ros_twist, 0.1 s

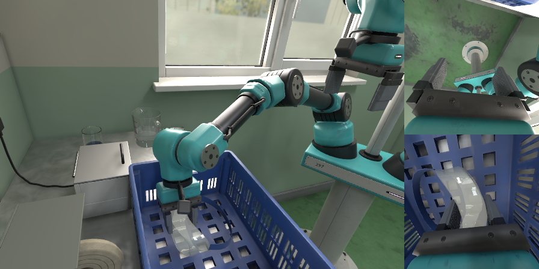R 839 -364 75, 15 26 -95, 87 -50 0, 49. L 577 -134 403, 0 0 -100, -51 -86 0, 94. Camera 1133 -116 525, -72 -51 -47, -61 79 8

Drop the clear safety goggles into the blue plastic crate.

right_twist: {linear: {x: 0.000, y: 0.000, z: 0.000}, angular: {x: 0.00, y: 0.00, z: 0.00}}
right_gripper: {position: 0.040}
left_twist: {linear: {x: 0.000, y: 0.000, z: 0.000}, angular: {x: 0.00, y: 0.00, z: 0.00}}
left_gripper: {position: 0.094}
